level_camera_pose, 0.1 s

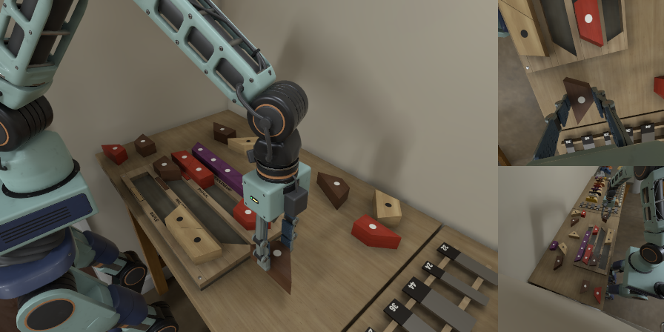R 39 442 355, 1 100 -1, 76 0 65, 49. Base. Camera 537, -1 57 82, 100 3 0
R510611339501600499576500565049 B500500500

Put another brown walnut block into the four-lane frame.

R501606350500600498576502565040
